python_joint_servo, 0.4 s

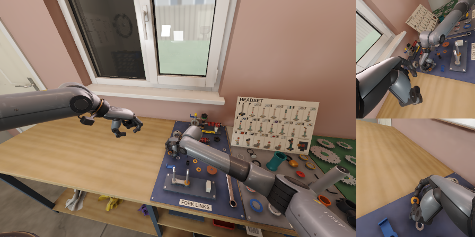R joints 53 24 -62 88 53 -54 41, 567 125 9, -25 23 -94, 81 58 -7, 8, tips 17 28 107, 25 62 109, 6 44 72, -13 40 64. L joints 49 116 -40 134 120 -45 -8, 470 266 232, 0 -1 -100, -73 68 -1, 13, tips 17 -25 108, 26 -67 109, 6 -44 75, -13 -40 67. Torso joints 603. Base. Camera 137 13 569, 81 12 -58, 15 -99 0
right.servo_j([0.933, 0.418, -1.085, 1.544, 0.931, -0.947, 0.714])
right.gripper.move(0.008)
right.move_thumb(0.017, 0.028, 0.107)
right.move_index(0.025, 0.062, 0.109)
right.move_middle(0.006, 0.044, 0.072)
right.move_ring(-0.013, 0.040, 0.064)
left.servo_j([0.860, 2.025, -0.700, 2.336, 2.090, -0.786, -0.145])
left.gripper.move(0.013)
left.move_thumb(0.017, -0.025, 0.108)
left.move_index(0.026, -0.067, 0.109)
left.move_middle(0.006, -0.044, 0.075)
left.move_ring(-0.013, -0.040, 0.067)
torso.move(0.603)
base.move(0.000, 0.000, 0.000)

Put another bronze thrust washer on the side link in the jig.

right.servo_j([0.939, 0.423, -1.078, 1.556, 0.940, -0.959, 0.714])
right.gripper.move(0.000)
right.move_thumb(0.018, 0.035, 0.105)
right.move_index(0.025, 0.056, 0.106)
right.move_middle(0.006, 0.044, 0.068)
right.move_ring(-0.013, 0.040, 0.060)
